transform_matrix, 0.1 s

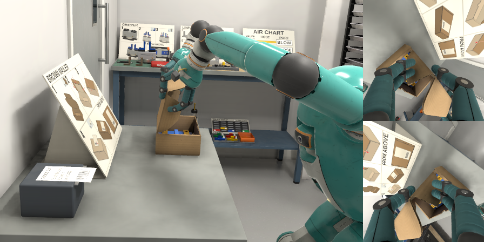R 597 -141 163, 46 34 -82, -65 -50 -57, 33, tips 0 -26 145, 12 25 146, -12 24 147. L 597 63 167, 46 -35 -82, 65 -49 58, 32, tips 0 25 145, 12 -24 147, -12 -25 147. Base. Camera 621 1230 451, -5 -96 -28, -100 4 5
right matrix: 0.605 -0.650 0.460 0.597 -0.796 -0.500 0.341 -0.141 0.009 -0.572 -0.820 0.163; gripper: 0.033; thumb: 0.000 -0.026 0.145; index: 0.012 0.025 0.146; middle: -0.012 0.024 0.147
left matrix: 0.603 0.652 0.459 0.597 0.797 -0.492 -0.350 0.063 -0.003 0.577 -0.817 0.167; gripper: 0.032; thumb: 0.000 0.025 0.145; index: 0.012 -0.024 0.147; middle: -0.012 -0.025 0.147
base: 0.000 0.000 0.000

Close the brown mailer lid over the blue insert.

right matrix: 0.612 -0.647 0.454 0.582 -0.791 -0.504 0.347 -0.135 0.004 -0.572 -0.820 0.149; middle: -0.012 0.022 0.146
left matrix: 0.610 0.650 0.453 0.583 0.793 -0.496 -0.354 0.058 -0.005 0.575 -0.818 0.153; gripper: 0.033; middle: -0.012 -0.024 0.146
